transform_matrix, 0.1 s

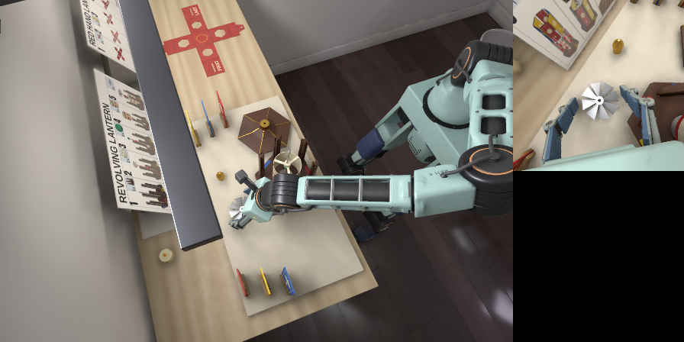R 660 25 35, 32 -30 -90, -68 -73 0, 94. Base. Camera 692 307 893, -12 -40 -91, -94 34 -3
matrix: 0.655 -0.683 0.322 0.660 -0.613 -0.730 -0.302 0.025 0.442 0.000 -0.897 0.035; gripper: 0.094
base: 0.000 0.000 0.000

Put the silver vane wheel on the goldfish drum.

matrix: 0.655 -0.682 0.324 0.660 -0.613 -0.731 -0.300 0.024 0.442 -0.002 -0.897 0.031
